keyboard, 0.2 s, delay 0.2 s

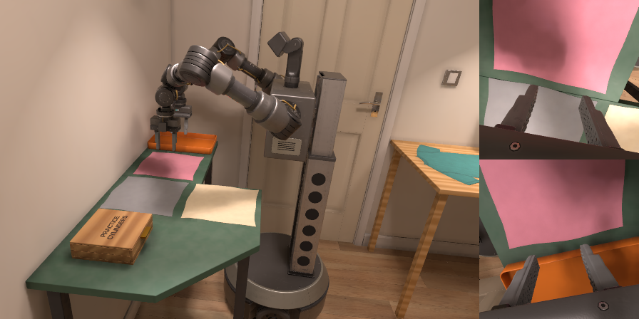R -245 514 1466, 0 100 0, -100 0 8, 54. L -262 514 1266, 1 100 0, 100 -1 -9, 54. Base. Camera 642, 3 40 92, 100 -7 0

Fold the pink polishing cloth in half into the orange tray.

R> a3 f26 e1 x1 L> a3 f26
